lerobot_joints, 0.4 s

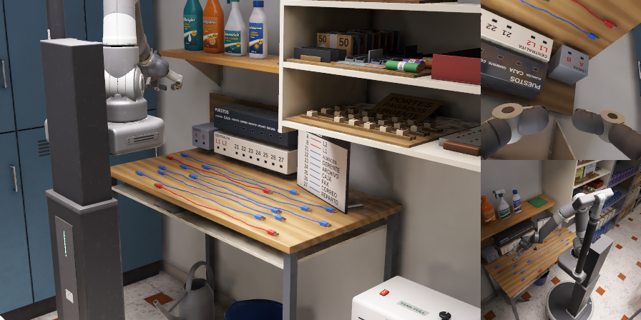R joints -48 4 3 138 88 -27 -149, 461 327 1139, 68 23 -69, -41 91 -10, 22, tips 0 -24 158, 30 125 157, 0 21 160, -30 125 157. Torso joints 850. Camera -925 -1677 1544, 63 73 -27, 75 -66 0
{"j1.pos": -48.2, "j2.pos": 4.1, "j3.pos": 3.0, "j4.pos": 138.3, "j5.pos": 88.2, "j6.pos": -26.7, "j7.pos": -148.5, "grip.pos": 14, "thumb_x.pos": 0.0, "thumb_y.pos": -24.0, "thumb_z.pos": 158.1, "index_x.pos": 30.3, "index_y.pos": 124.6, "index_z.pos": 156.7, "middle_x.pos": 0.0, "middle_y.pos": 21.1, "middle_z.pos": 160.2, "ring_x.pos": -30.3, "ring_y.pos": 124.6, "ring_z.pos": 156.9, "t1.pos": 849.8}

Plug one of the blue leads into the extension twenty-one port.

{"j1.pos": -40.5, "j2.pos": 6.3, "j3.pos": 3.9, "j4.pos": 138.1, "j5.pos": 99.6, "j6.pos": -29.6, "j7.pos": -147.0, "grip.pos": 14, "thumb_x.pos": 0.0, "thumb_y.pos": -24.0, "thumb_z.pos": 158.4, "index_x.pos": 30.3, "index_y.pos": 124.8, "index_z.pos": 156.5, "middle_x.pos": 0.0, "middle_y.pos": 21.3, "middle_z.pos": 160.4, "ring_x.pos": -30.3, "ring_y.pos": 124.3, "ring_z.pos": 157.1, "t1.pos": 849.8}
